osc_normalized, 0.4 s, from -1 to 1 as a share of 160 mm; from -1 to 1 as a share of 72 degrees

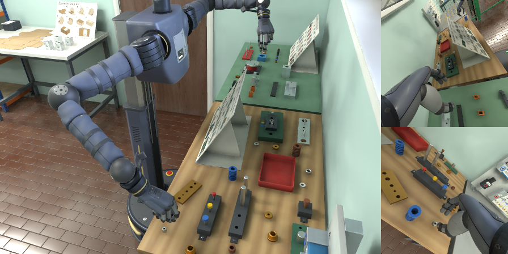R 253 -603 872, 0 0 -100, 100 8 0, 25, tips 15 27 125, 24 67 125, 7 67 126, -10 41 66, -21 39 60. L 417 399 1094, 0 0 -100, -33 94 0, 57, tips 15 -11 124, 24 -82 125, 6 -83 126, -10 -40 66, -21 -40 59. Base. Camera 563 -1204 1672, -27 78 -56, 95 30 -4

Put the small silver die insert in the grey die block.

[-0.022, -0.029, -0.123, -0.002, 0.001, -0.004, 0.47, 0.000, 0.000, 0.000, 0.000, 0.000, 0.000, 0.000, 0.000, 0.000, 0.000, 0.000, 0.000, 0.000, 0.000, 0.000, -0.001, -0.002, 0.001, 0.000, 0.000, 0.000, -0.18, 0.000, 0.000, 0.000, 0.000, 0.000, 0.000, 0.000, 0.000, 0.000, 0.000, 0.000, 0.000, 0.000, 0.000, 0.000, 0.000, 0.000, 0.000]
